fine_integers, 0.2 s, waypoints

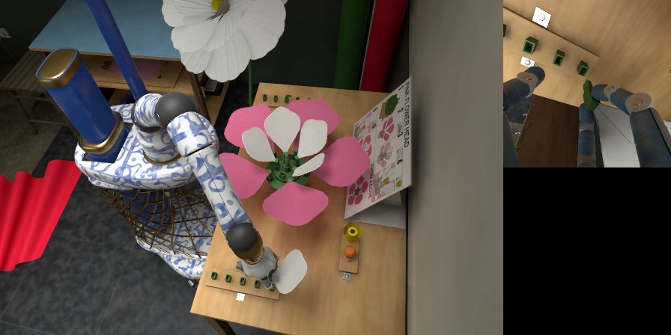R 495 -375 883, 17 -1 -99, 98 -3 17, 44, tips 0 -60 146, 13 7 147, -14 7 147. Base. Camera 635 -702 1933, -21 53 -82, 97 21 -11
49540,-37513,88263,21595,20917,1704,4431,0,-6006,14637,1319,702,14708,-1380,701,14730,0,0,0

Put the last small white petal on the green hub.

49436,-36328,93236,22843,19728,1555,2903,0,-5953,14649,51,613,14197,-89,529,14210,4,9,1
